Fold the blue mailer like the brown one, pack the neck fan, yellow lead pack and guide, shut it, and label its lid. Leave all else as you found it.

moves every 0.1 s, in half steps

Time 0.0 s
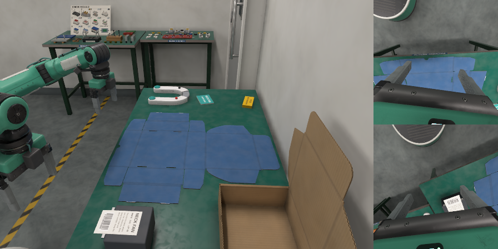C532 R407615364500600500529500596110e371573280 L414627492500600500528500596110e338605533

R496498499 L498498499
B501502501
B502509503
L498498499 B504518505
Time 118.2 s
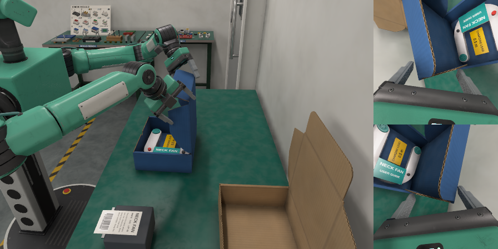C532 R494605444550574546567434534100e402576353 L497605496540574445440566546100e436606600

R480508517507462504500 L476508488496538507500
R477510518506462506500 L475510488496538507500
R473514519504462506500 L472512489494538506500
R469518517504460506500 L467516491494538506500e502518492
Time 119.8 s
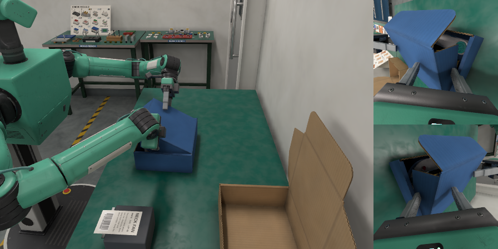C532 R471637449507570571507429570072e399604347 L474637496493570429506571570073e427631607

hold
hold
hold
R480480489500500500508 L498500499500500500504
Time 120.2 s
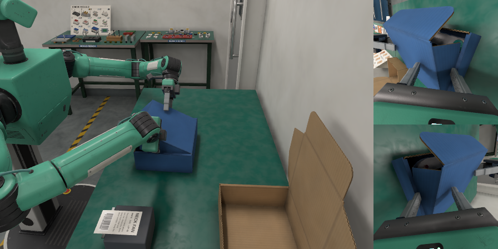C532 R471638448507570571507429570072e399605347 L475638497493571430507571570071e427631607

R458462480500500500513
R426460480e454478468 L496502499
R404472490 L496506499
R395500500 L496510501
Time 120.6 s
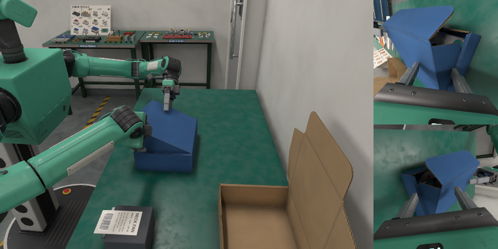C532 R457631444508570571507429570085e388601340 L475639497493570429507571570075e427631607

R401526506 L498512499
R439550508
R480560504
R511550499e509512505
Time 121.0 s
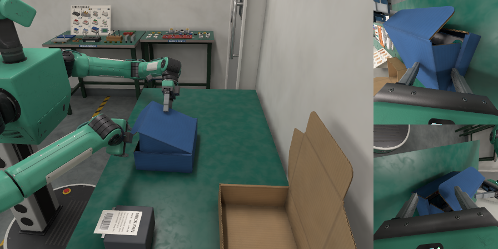C532 R444640445508570571507429570085e380605336 L474639497493571429507571570074e427631607

R524530497 Le500500500
R528514498
R526510498 L498508499502500501500
R513510500 L499512496517500499500
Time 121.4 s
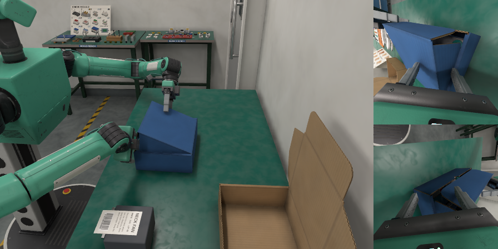C532 R449645445507570571507429570085e383605337 L474639497493571430507570571073e427631607

R502510501 L499516491532500498500
R496512501 L497518489539500496500
R494514500 L497516491539500496503
R494512500 L497510495539500496500
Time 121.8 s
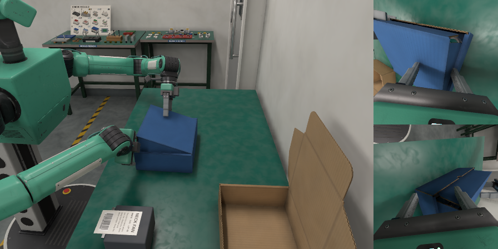C532 R449648445507570571507429570085e383606337 L474642495495587450508550586076e434623600

R489506501 L499502502539500496507
R477494495 L499500508541500496500
R465484485498500499475 L500506515541500496500
R477468474494500500500 L498518512542500495500
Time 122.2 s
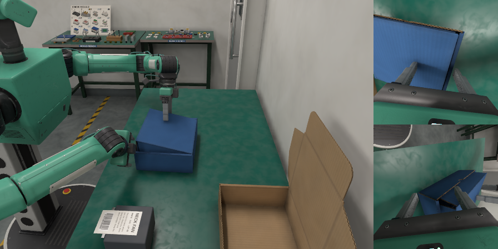C532 R445648443507571570507429570075e379606335 L475643496497597478509522597084e440615591

R497458470487500502460 L499528508537500495500
R516454469485500501474 L501528504528500497500e515482465
R525456474485500501470 L501522504518500497503
R533458477485500501500 L499512504
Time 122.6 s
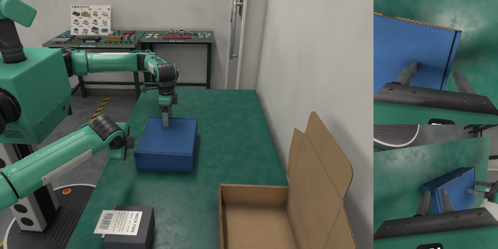C532 R447639436507577563508436577013e379601335 L475648497500600499510501600086e443611584

R533464481485500501500
R522478490489500501500
hold
R499498502 L497504501
